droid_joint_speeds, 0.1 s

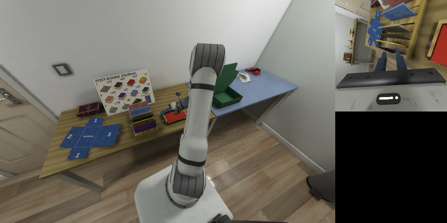R joints 38 33 122 65 66 87, 492 -103 174, 38 76 -53, 25 -63 -73, 23. Torso joints 506. Base. Camera -5 114 758, 61 -31 -72, -45 -89 0

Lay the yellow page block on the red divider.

[-0.55, -0.22, -0.23, -0.86, -0.38, 0.12, 0.79, 0.000, 0.000, 0.000, 0.00]
